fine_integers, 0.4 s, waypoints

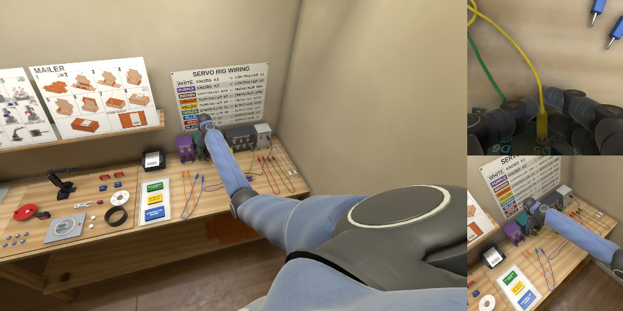R 938 -409 52, 0 0 -100, 33 94 0, 6, tips 0 -18 176, 15 7 178, -15 13 178. Base. Head -34 45. Camera 126 -51 943, 59 -39 -71, -55 -83 0
93812,-40855,5175,5223,30949,17,570,0,-1801,17639,1517,689,17812,-1517,1348,17839,0,0,0,-5860,7838

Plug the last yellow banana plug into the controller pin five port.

94512,-41114,5415,5216,30946,17,0,0,1146,16207,1517,-1364,16744,-1517,-917,16809,-4,0,0,-5837,7837
